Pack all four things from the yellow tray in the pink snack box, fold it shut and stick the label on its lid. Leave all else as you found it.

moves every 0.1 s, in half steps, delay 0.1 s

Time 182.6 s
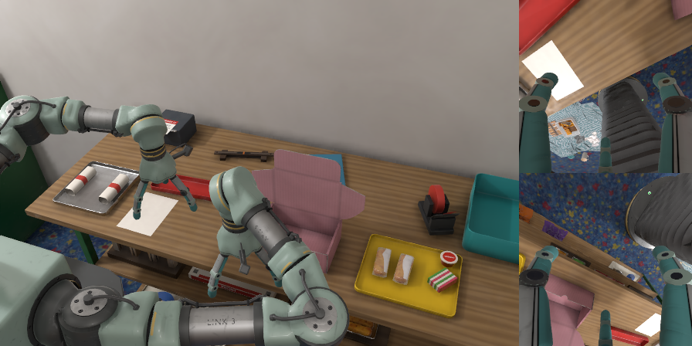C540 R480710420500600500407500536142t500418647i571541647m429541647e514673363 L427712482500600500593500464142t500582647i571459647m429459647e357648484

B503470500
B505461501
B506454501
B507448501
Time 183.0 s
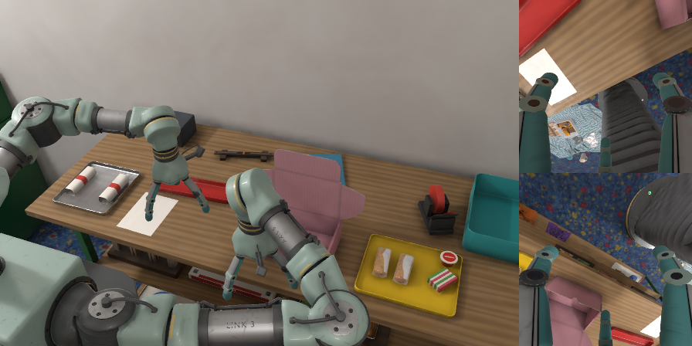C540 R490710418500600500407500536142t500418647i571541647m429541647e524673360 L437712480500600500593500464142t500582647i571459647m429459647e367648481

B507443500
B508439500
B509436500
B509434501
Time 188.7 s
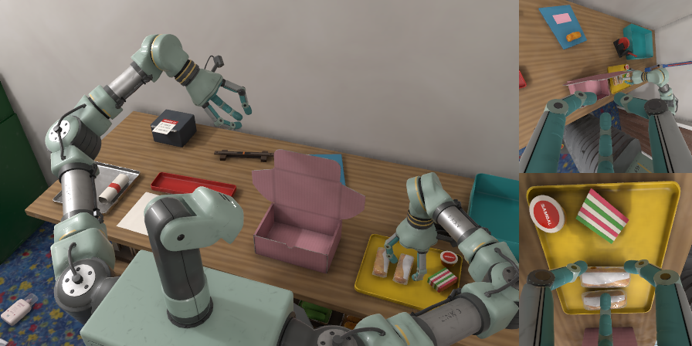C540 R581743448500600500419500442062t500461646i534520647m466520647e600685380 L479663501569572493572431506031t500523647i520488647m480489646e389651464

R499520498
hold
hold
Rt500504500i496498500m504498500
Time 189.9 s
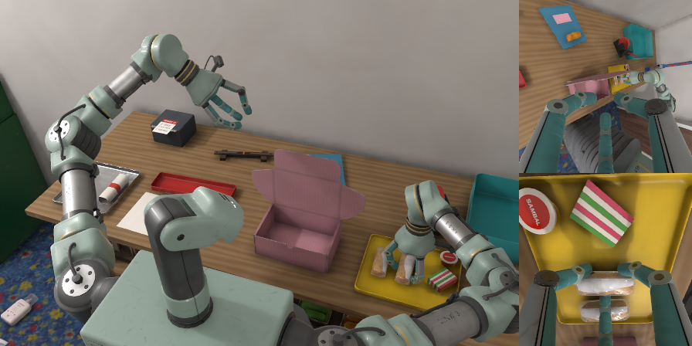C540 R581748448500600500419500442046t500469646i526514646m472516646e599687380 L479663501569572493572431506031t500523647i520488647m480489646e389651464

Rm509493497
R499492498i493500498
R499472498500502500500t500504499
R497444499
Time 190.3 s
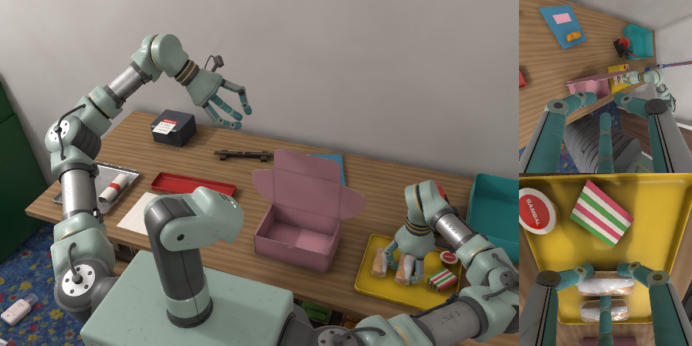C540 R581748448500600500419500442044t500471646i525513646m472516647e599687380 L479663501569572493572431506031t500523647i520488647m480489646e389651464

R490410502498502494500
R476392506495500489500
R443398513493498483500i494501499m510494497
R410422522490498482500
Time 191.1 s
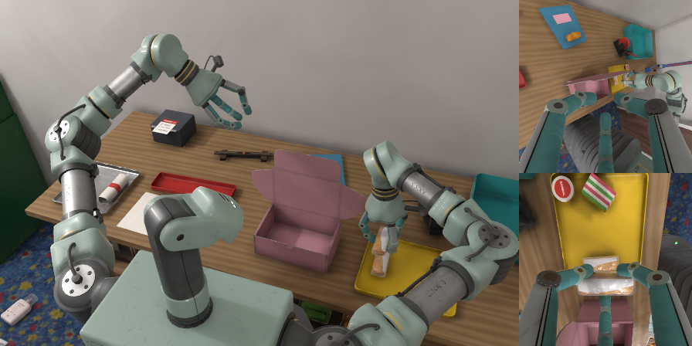C540 R566726453512599494419507442044t500471646i525513646m471516647e591671396 L479663501569572493572431506031t500523647i520488647m480489646e389651464

R370494541494498485500i494500499
R371492545494498485500
R376494545494498485500
R383496546495498487500
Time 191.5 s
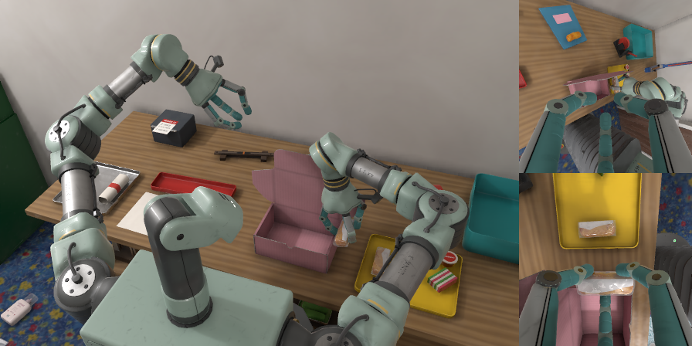C540 R540724461522597490421512440043t500472646i524512646m471516647e573668414 L479663501569572493572431506031t500523647i520488647m480489646e389651464

R403498538497498488500
R427498528499498492500
R460496514
R485496506500500500500
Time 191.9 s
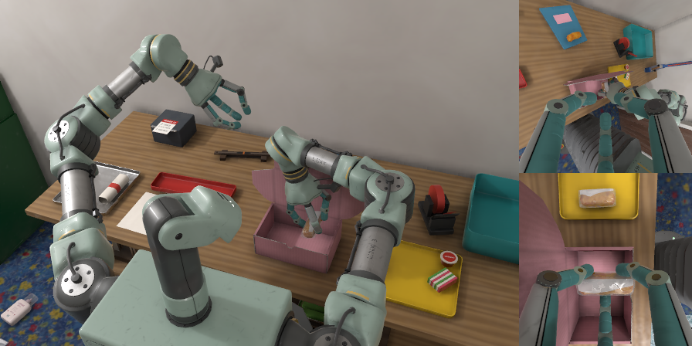C540 R522724469530594487423516439043t500472646i524512646m471516647e553665425 L479663501570572493572431506031t500523647i520488647m480489647e389651464

Ri494501499
hold
hold
hold
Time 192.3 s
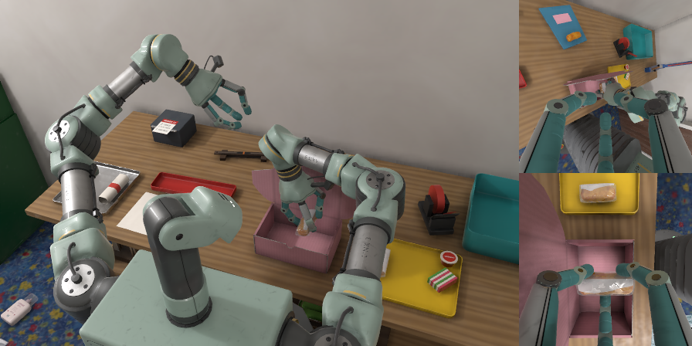C540 R520724470530594487423516439043t500472646i524512646m471516647e550665426 L479663501569572493572431506031t500523647i520488647m480489647e389651464

hold
R502498495
hold
Ri493501498m510493497
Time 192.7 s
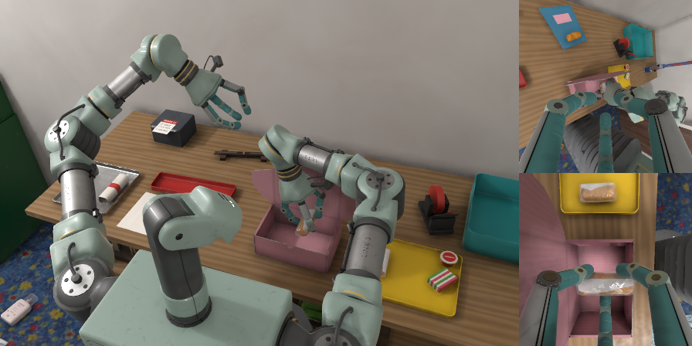C540 R520724470530594487423516439043t500472646i524512646m471516647e551665426 L479663501570572493572431506031t500523647i520488647m480489646e389651464

hold
hold
R509518496499500498500i495498498m511495497
R518540497
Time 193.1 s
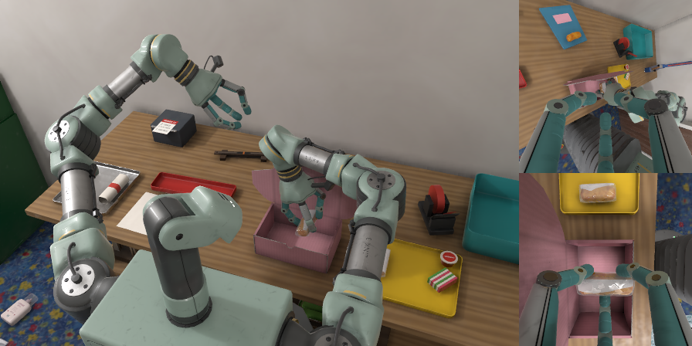C540 R520724470530594487423516439043t500472646i523513646m471516647e551665426 L479663501569572493572431506031t500523647i520488647m480489646e389651464

R528566495
R533576495
R532576493
R528570495
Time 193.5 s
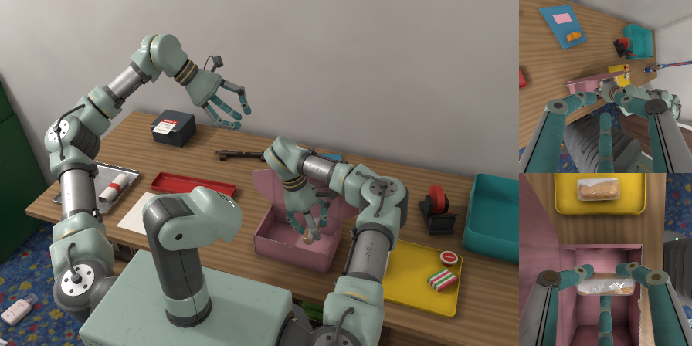C540 R523732470531594487423517439042t500472646i524511646m471516647e553671425 L479663501569572493572431506031t500523647i520488647m480489646e389651464

R522554495
R516542496t500503499i496500499m508495498
R509522496t500501500i499500500m503498500
R505510496t500499500i501500500m499500500
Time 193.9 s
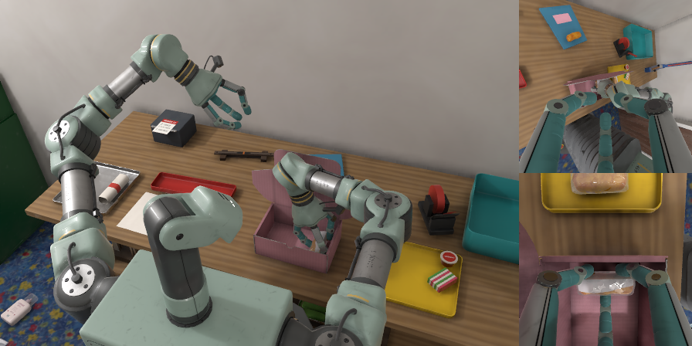C540 R528745469531594487423517439042t500472646i524511646m471517647e556679424 L479663501569572493572431506031t500523647i520488647m480489646e389651464

Rt500498500i502501500m498501500
Rt500496500i503502500m497502499
Rt500496500i504503500m497502499
Ri503502500m498501500
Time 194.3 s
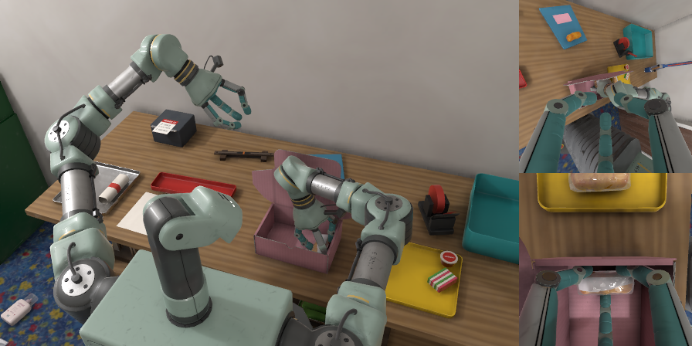C540 R529746469531594487423517439047t500470646i526512646m469518648e556680424 L479663501569572493572431506031t500523647i520488647m480489646e389651464

R501496497m499500500
Ri502501500m501500500
Rm501500500
Ri501500500
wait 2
R493476499
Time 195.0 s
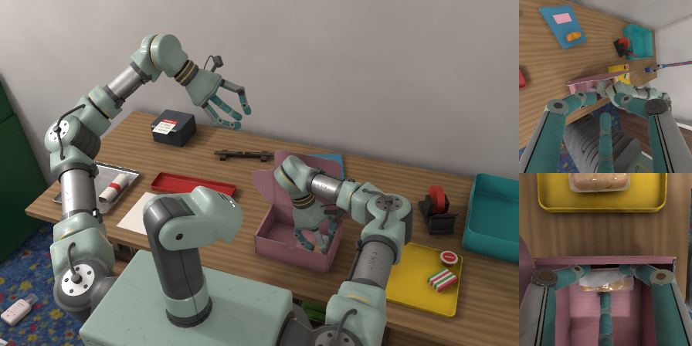C540 R529746469531594487423517439053t500467646i529514646m468519647e556680424 L479663501569572493572431506031t500523647i520488647m480489646e389651464

R484452498
R471422499503500501500t500499500i501501500
R474410496502498504500i501502500m501499499
R506414482504496509500t500498501i501503501
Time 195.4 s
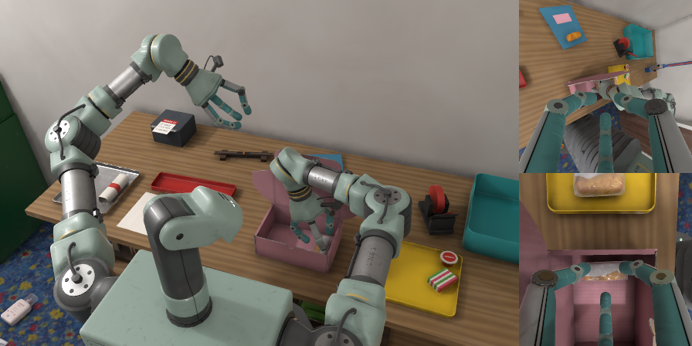C540 R526738470531594487423517439053t500466646i529514646m468519647e555675425 L479663501569572493572431506031t500523647i520488647m480489646e389651464

R547432467504492514500
R589460452504492514500t500499500
R609480448504492514500i501501500
R617494447503492512500
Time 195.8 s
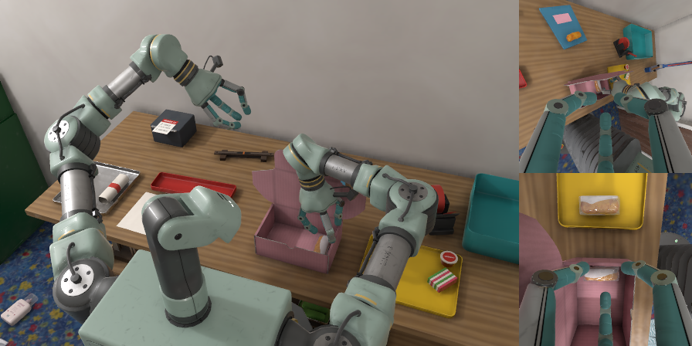C540 R534727464525596491425513436055t500465647i530517647m469518646e565668419 L479663501570572493572431506031t500523647i520488647m480489646e389651464

R616498450503494512500e601518419
R618500455503492512500e589518418 Le505498502
R621502463503494512500i499500500
R625504472503492512500t500504499i495497499m505497499
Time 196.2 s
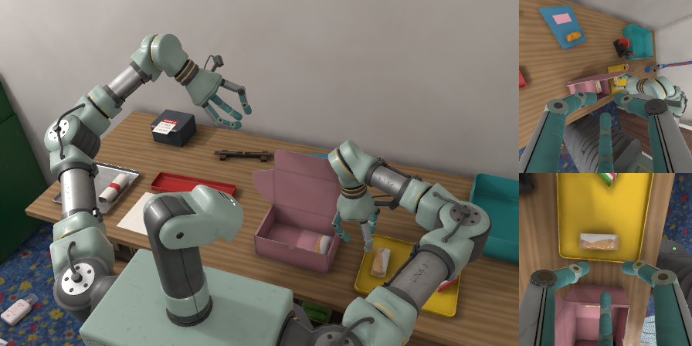C540 R554727456518598494427509433055t500465646i531518646m469518646e583669405 L479662501569572493572431506031t500523647i520488647m480489646e389650464

R624504481503492512500t500499500i499500500m500500501
R624504490505492511500t500500501m500500501
R625506498505492511500
R625506504505494511500
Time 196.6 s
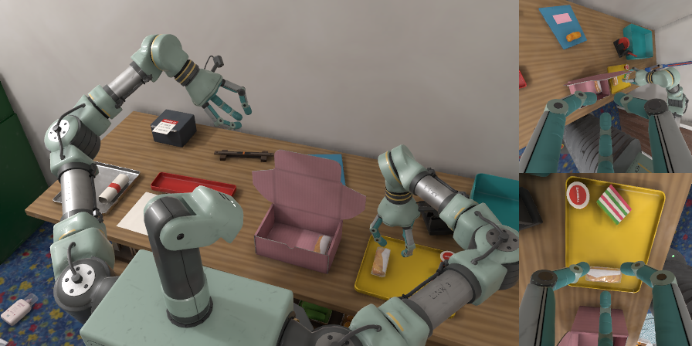C540 R576728453510599497430505429053t500465647i529517646m470517647e595670391 L479663501569572493572431506031t500523647i520488647m480489646e389650464

R623508510503494512500
R620508513504494509500i501500500
R614508513504492509500
R593506509503494507500
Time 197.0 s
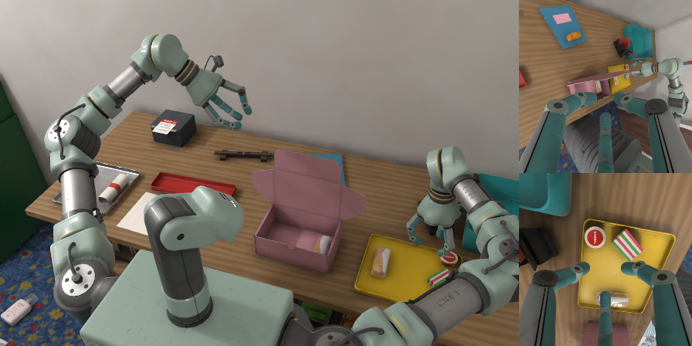C540 R598730455503600499432501427054t500465647i530517646m469518647e598671385 L479663501569572493572431506031t500523647i520488647m480489647e389650464

R568504507502496506500
R536500503
hold
R501496497
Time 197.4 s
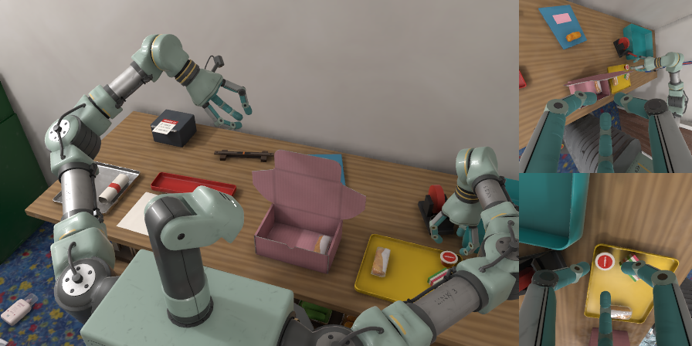C540 R609731456500600500434500425054t500465647i530517646m469518647e597672386 L479663501569572493572431506031t500523647i520488647m480489646e389650464

hold
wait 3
R496498500
hold
hold
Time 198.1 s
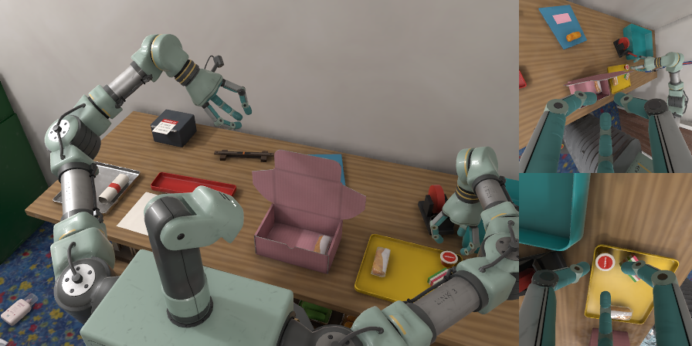C540 R609731456500600500434500425054t500465647i530517646m469518647e597672386 L479663501569572493572431506031t500523647i520488647m480489646e389650464

hold
hold
R498514496500498500500
R498530496
R498548496
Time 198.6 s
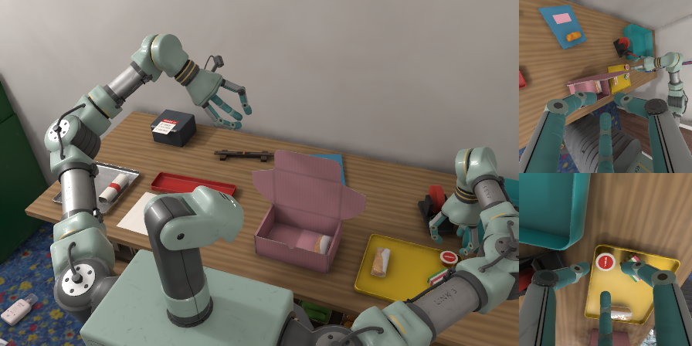C540 R609732456500600500434500425054t500465647i530517646m469518647e597672386 L479663501569572493572431506031t500523647i520488647m480489646e389650464

R499552498
R497550497
R497542497
R497536499
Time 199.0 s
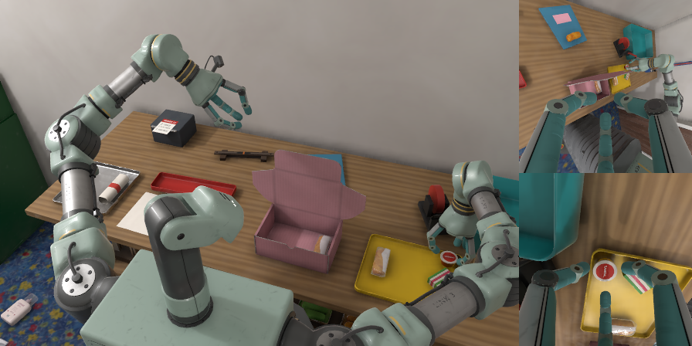C540 R609742456500600500435500424054t500465647i530517646m469518647e597677386 L479663501569572493572431506031t500523647i520488647m480489646e389650464

R499530498
R499520498
hold
Rt500499499
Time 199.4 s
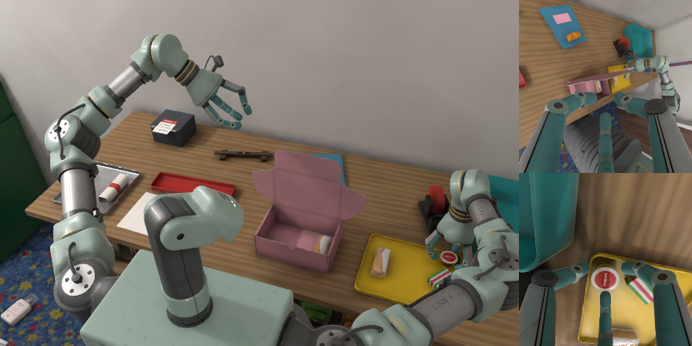C540 R609747456500600500435500424054t500465647i530517646m469518647e597680387 L479663501569572493572431506031t500523647i520488647m480489647e389650464

Rt500505499i497498500m505497499
Rt500512499i490494500m511494499
Rt500511500i490494500
Rt500502500i496498499m504498499
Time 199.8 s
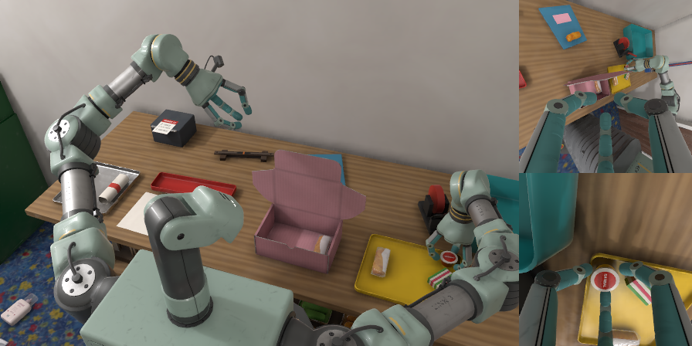C540 R609747456500600500435500424041t500472646i525514647m475514647e597681387 L479663501569572493572431506031t500523647i520488647m480489647e389650464

Rt500503498i495497497m506496497
Rt500502498i496498497m505497497
Rt500502499i498499499m503498499
Ri497499499
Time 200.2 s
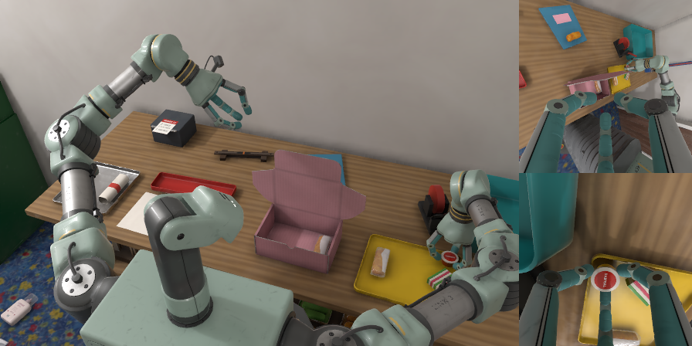C540 R609747456500600500435500424039t500472646i524513646m477513646e597681387 L479663501569572493572431506031t500523647i520488647m480489646e389650464

Rt500503499m503498499
Ri496498499m505497498
hold
hold
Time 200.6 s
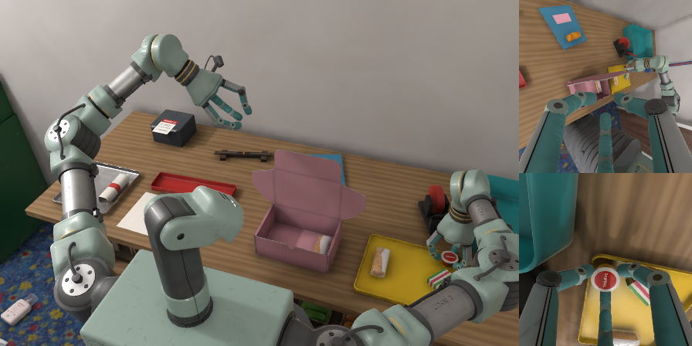C540 R609747456500600500435500424039t500472646i524514646m477513646e597681387 L479663501569572493572431506031t500523647i520488647m480489646e389650464

R497474499m504497499
R497448499
R493414499499496503500
R483398496499494503500
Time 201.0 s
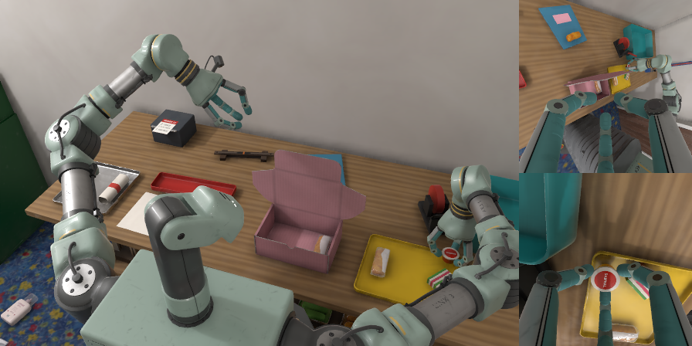C540 R609743457500600500435500424039t500472646i524513646m477513646e597679387 L479663501569572493572431506031t500523647i520488647m480489646e389650464

R453402496497490503500
R420420496496488502500
R392450495494488502500
R377472497494490502500
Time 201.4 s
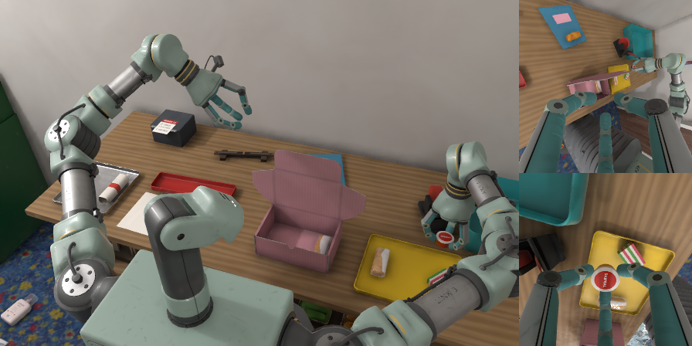C540 R600727456499600498439498421039t500472646i524513646m477513646e597670386 L479662501569572493572431505031t500523647i520488647m480489646e389650464

R372488495494492502500
R370494495497490503500
R372494495497490503500e478512535
R372494495495490504500e472514542
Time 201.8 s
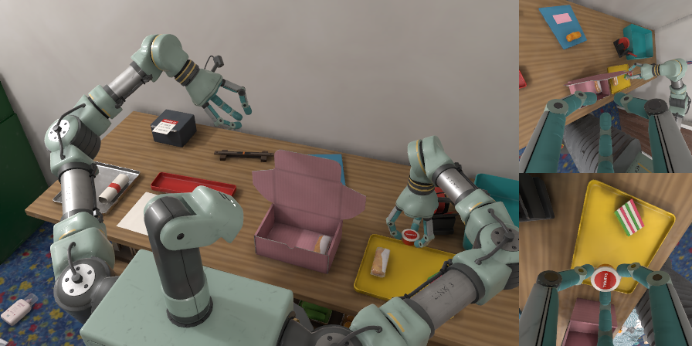C540 R581725456498600496443495418039t500472646i524513646m477513646e596668389 L479663501569572493572431506031t500523647i520488647m480489646e389650464

R371494497495490504500t500504499i497497499
R371494502495490504500
R371494508497490503500
R374494514496492502500
